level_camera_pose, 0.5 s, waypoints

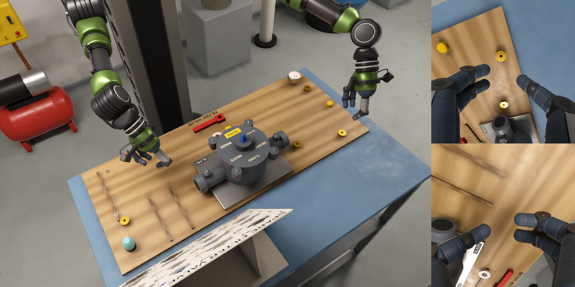R -222 791 536, 2 100 -4, -88 3 47, 28, tips 0 -24 129, 12 22 130, -12 20 131. L 392 757 700, 0 100 0, 12 0 -99, 36, tips 0 27 146, 12 -26 146, -12 -25 146. Base. Camera 903, -4 79 61, 100 5 0
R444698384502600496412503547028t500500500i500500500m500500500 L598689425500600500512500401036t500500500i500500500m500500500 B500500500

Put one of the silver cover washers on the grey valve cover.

R413710379502600493414506551014t500507499i500495499m500496499
